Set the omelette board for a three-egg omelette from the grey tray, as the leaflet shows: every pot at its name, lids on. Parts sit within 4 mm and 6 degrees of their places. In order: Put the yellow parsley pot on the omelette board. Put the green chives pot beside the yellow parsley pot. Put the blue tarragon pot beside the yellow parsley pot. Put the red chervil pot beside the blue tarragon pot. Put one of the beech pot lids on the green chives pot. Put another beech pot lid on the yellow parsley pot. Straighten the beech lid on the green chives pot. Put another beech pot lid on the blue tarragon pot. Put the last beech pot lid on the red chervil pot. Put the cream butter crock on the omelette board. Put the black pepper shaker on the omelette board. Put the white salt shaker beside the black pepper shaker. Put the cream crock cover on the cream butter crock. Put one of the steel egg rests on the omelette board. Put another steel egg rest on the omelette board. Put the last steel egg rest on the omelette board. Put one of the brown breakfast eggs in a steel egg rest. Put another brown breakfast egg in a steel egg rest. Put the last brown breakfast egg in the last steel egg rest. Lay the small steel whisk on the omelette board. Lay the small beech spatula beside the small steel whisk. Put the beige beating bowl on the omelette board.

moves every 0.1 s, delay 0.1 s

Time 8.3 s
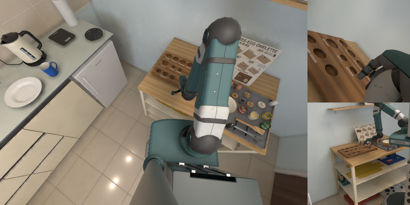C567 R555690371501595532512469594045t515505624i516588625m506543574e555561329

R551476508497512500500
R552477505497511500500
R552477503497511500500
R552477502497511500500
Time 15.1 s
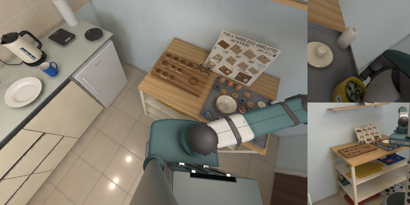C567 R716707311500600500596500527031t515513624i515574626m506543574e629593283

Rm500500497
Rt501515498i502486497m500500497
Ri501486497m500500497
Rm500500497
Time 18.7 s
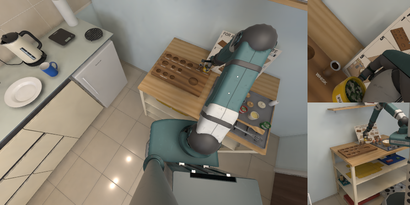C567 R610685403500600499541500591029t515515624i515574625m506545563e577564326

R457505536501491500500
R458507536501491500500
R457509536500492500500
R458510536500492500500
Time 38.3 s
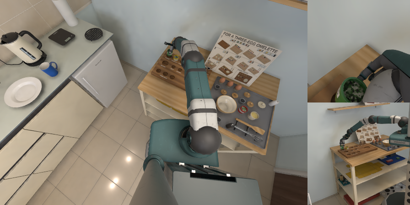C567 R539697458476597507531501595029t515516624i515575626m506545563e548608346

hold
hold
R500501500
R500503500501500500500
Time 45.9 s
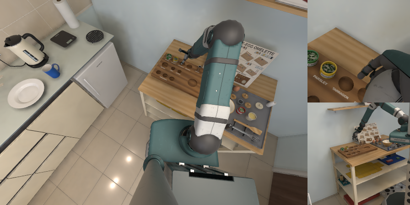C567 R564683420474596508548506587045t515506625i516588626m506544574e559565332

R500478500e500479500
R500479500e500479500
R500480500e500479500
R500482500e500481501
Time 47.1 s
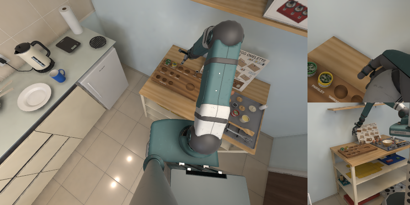C567 R563684420474596508548506587045t515506625i516588626m506544574e559566332

B476500481
B462501470
R502497496 B451502460
B444502454
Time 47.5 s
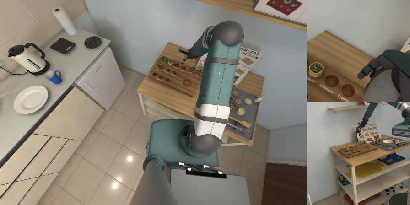C567 R564684420474596508548506587045t515506625i516588626m506544574e558566334

B440503452
R499500500500500500500 B438503450
B440503453
B447502459
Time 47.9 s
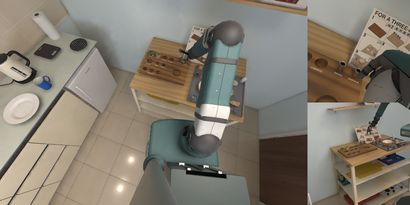C567 R564684420474596508548506587045t515506625i516588626m506544574e558566335

B456502466
B468501475
R500501502 B481501486
R499501501
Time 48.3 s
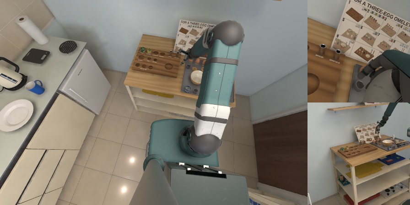C567 R564684421474596508548506587045t515506625i516588626m506544574e558566334

R499501502
hold
hold
hold
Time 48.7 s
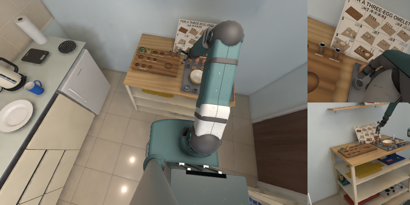C567 R564684420474596508548506587045t515506625i516588626m506544574e559566331

hold
hold
B500500501
B505500508
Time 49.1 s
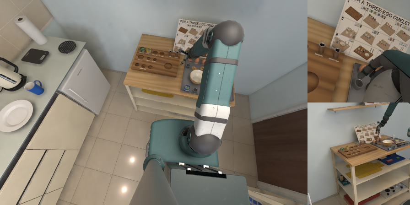C567 R564684420474596508548506587045t515506625i516588626m506544574e559566332

B514500521
R499501502 B525501536
R498502503 B534501549
B541502558
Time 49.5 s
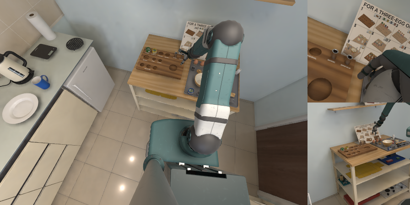C567 R563683421474596508548506587045t515506625i516588626m506544574e558566333

B545502566
B547503570
R499500501 B546503569
B542502563
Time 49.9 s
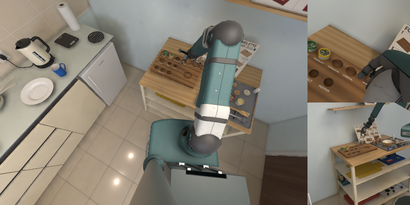C567 R563684420474596508548506588045t515506625i516588626m506544574e560566329

B535502552
R501499498 B526501541
B516501525
R501499498
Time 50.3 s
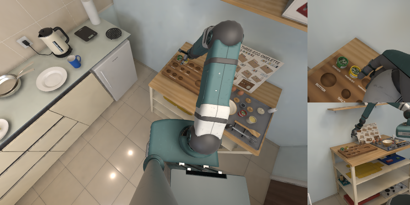C567 R563684420474596508548506588045t515506625i516588626m506544574e559566330

R502499498
hold
hold
hold
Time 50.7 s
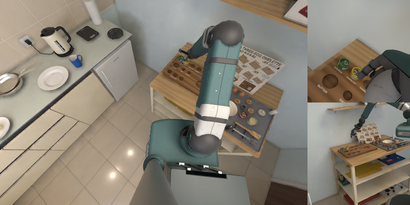C567 R564684420474596508548506587045t515506625i516588626m506544574e559566332

hold
hold
R504502493
R508504486499500499500
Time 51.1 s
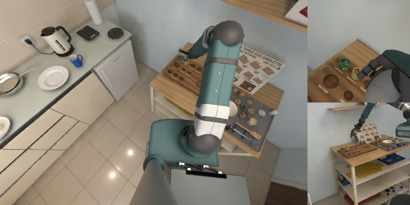C567 R564684420474596508548506587045t515506625i516588626m506544574e559566332

R513507476499500498500
R518510468500501497500
R522513460500501497500
R525514455499502497500
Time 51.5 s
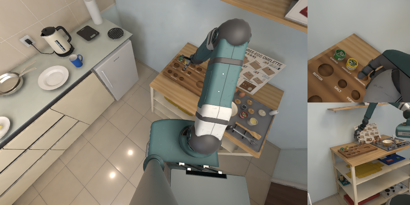C567 R570688409477597508549505587045t515506625i516588626m506544574e561563330

R527515453499502497500
R528515453499503496500
R528515453498503496500
R527515453498504497500
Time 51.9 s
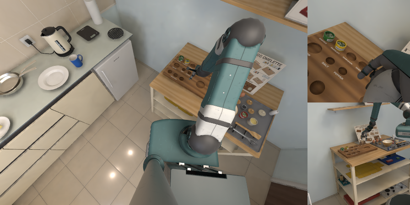C567 R582694389482598508553503585045t515506625i516588626m506544574e568561326

R527515453498504497500
R528515453498504496500
R528515453498505496500
R528515453498506497500
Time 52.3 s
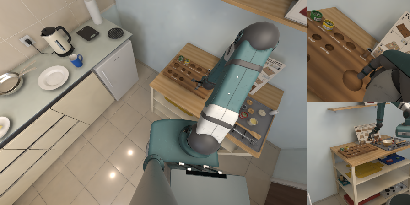C567 R592699371487599506557502582045t515506625i516588626m506544574e577561324

R528516452498507497500
R528515452498507497500
R528515452498508497500
R528515452498508497500
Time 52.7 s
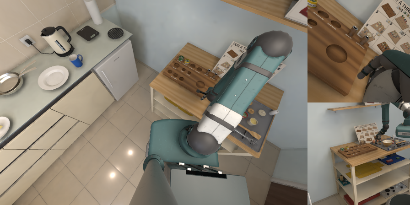C567 R603706351492600505565501576045t515506625i516588626m506544574e588565320

R528516452497509497500
R528515453497509497500
R526513456498509497500
R522512461498508498500
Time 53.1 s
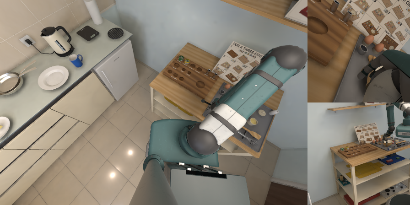C567 R616713330498600502575501566045t515506625i516588626m506544574e602572314

R516509471498506498500
R511505481499504499500
R506502490
R503501496499501500500
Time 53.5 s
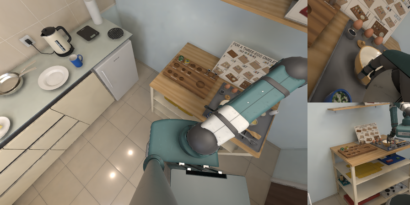C567 R622716319500600500581500559045t515506625i516588626m506544574e611576307

hold
hold
R500504499
R500510499
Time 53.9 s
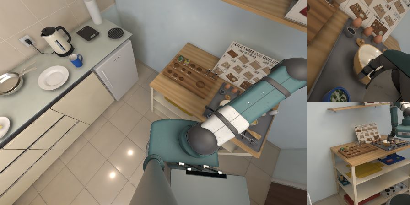C567 R622717319500600499581501559045t515506625i516588626m506544574e612576306

R501518500
R501523500
R501522499
R500519499
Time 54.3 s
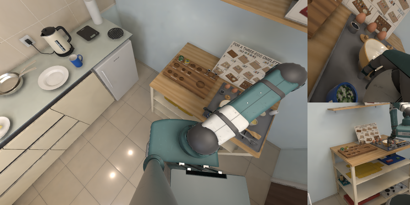C567 R622725318499600499581501559045t515506625i516588626m506544574e614584308

R500514500
R500509500
R500504500
hold
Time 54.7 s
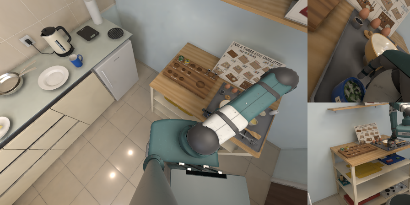C567 R622730318500600499581501559045t515506625i516588626m506544574e616590309

R500500500
hold
Rt500504500i500496500
hold
Ri500496500
Rt500503500i500496500
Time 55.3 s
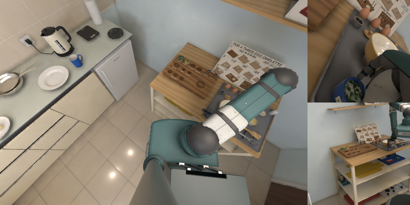C567 R622730318500600499581501559041t515508625i516585626m506544574e616591309

Rt500503500i500496500
Rt500503500i500495500
Rt500503500i500495500
Rt500503500i500495500
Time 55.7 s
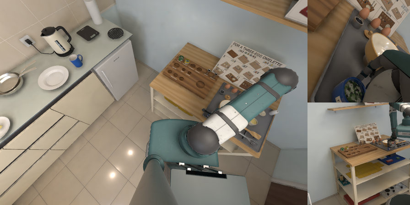C567 R622730318500600499581501559036t515511625i516581626m506544574e616591309

Rt500504500i500495500
Rt500504500i500495500
Rt500501500i500499500
Rt500505499i500494499m500500499
Rt501510499i501489498m500500497
Rt501513498i501487497
Rm500500497
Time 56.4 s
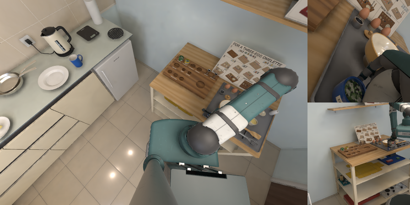C567 R622730318500600499581501559029t515515624i515574625m506544572e616591309

Rt501515498i501487498m500500497
Rm500500497
Rm500500497
hold
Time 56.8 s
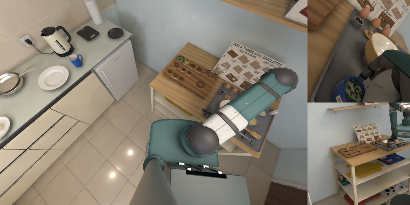C567 R622730318500600499581501559029t515515624i515574625m506544568e616591309

R500499500t500514498m500500497
R500493500
R499486501499499500500i502486497m500500497
R496477506499497500500
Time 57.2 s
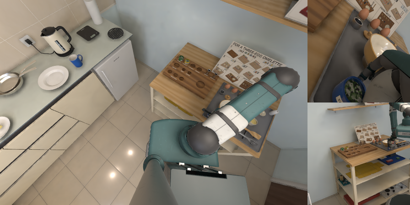C567 R622728318500600499581501559029t515515624i515574625m506544565e616590309

R492472515500495500500
R484478528500491500500m500501499
R477487540500487500500
R474493547500485500500
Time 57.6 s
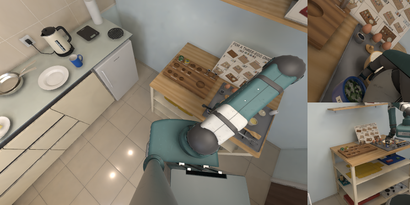C567 R618719327500600499574501567029t514515624i516574625m506545563e609579312

R473494548500485500500
R472494548500485500500
R471493548500486500500
R471493548500487501500
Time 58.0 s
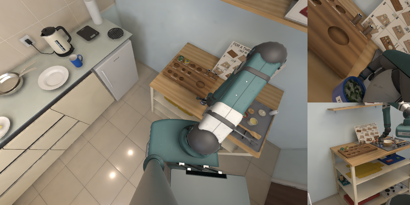C567 R608717344500600498560501580029t514515624i516574625m506545563e596576322

R471494548501488500500
R471494548501488500500
R471494547500489500500
R472493547500490501500t502514498
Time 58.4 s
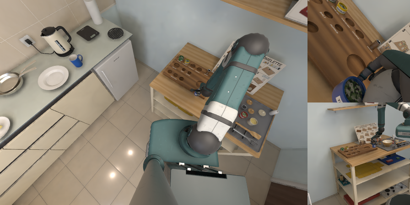C567 R595714366501600498542501591029t514515624i516574625m506545563e583573329

R472493547501491500500
R472493547501491500500
R472494546500491500500
R472494546500492500500
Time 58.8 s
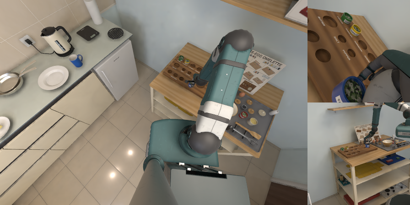C567 R584711386501600498528501596029t515515624i516574625m506545563e573574333

R472493546501492500500
R472493546501493500500
R472494545500493500500
R475494541500494500500
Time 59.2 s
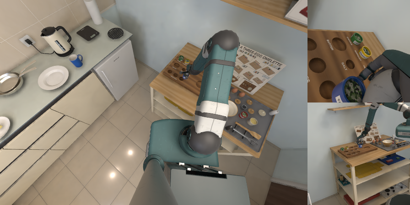C567 R572709406501600498517502599029t515515624i516574625m506545563e564577337

R479494535501496500500
R485496525501497500500
R490498516
R494499508
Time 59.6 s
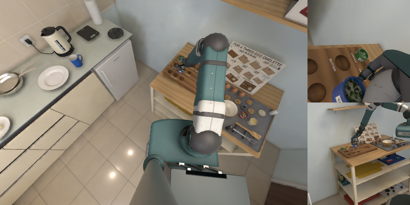C567 R565707418501600498511502599029t515515624i516574625m506545563e559581340

R497499503501500500500
hold
hold
R500499500500500500500 B500500498
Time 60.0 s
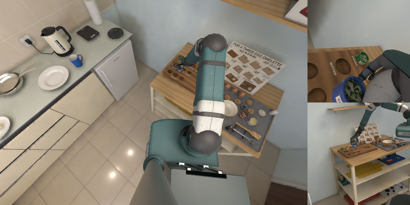C567 R563707420501600499511501599029t515515624i516574625m506545563e558582340

B497500488
B491500473
B487500464
R501499498 B488500470
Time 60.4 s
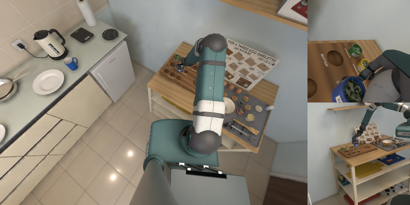C567 R564707420501600499511501599029t515515624i516574625m506545563e557582341

B493500484
R498501501
hold
hold
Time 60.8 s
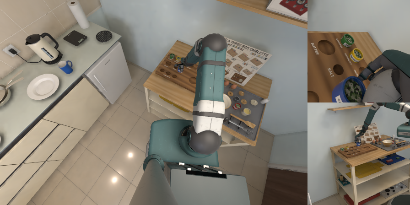C567 R563707420501600499510501599029t515515624i516574625m506545563e558582340

hold
hold
hold
hold
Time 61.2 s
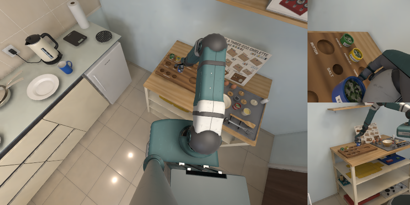C567 R563707420501600499511501599029t515515624i516574625m506545563e558582340

hold
hold
hold
B506500493
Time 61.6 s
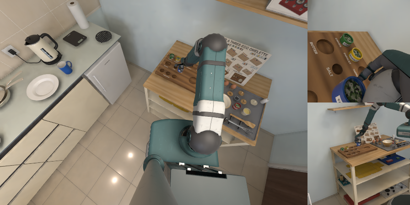C567 R563707420501600499511501599029t515515624i516574625m506545563e558582340

B517500477
R501501502 B530499457
R503502503 B538498442
B537498444
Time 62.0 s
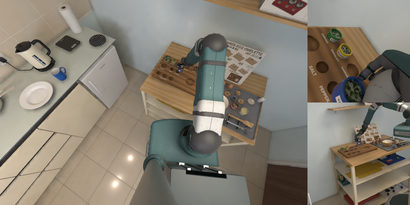C567 R564706420501600499511501599029t515515624i516574625m506545563e557582339

B527498457
B513499476
R498497497
R498498498
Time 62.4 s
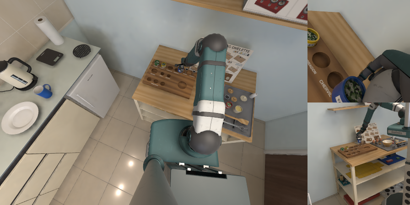C567 R564707420501600499511501599029t515515624i516574625m506545563e558582340

hold
hold
hold
hold
